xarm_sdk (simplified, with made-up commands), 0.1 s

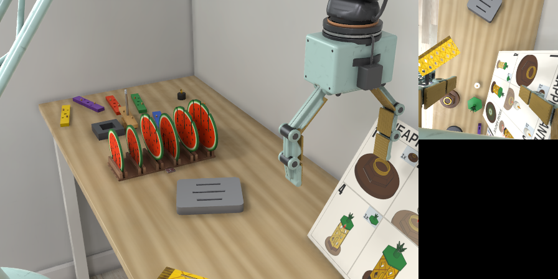R 179 -637 252, -1 0 -100, 0 -100 0, 176. Base. Camera -485 -76 737, 81 -38 -45, -44 -90 -2
arm.set_servo_cartesian([178.6, -637.4, 252.4, -179.9, 0.3, 0.0])
arm.set_gripper_position(850)
base.move(0.0, 0.0, 0.0)

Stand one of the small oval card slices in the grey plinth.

arm.set_servo_cartesian([177.2, -637.9, 252.6, -180.0, 0.0, 0.0])
base.move(18.6, 0.1, -0.1)
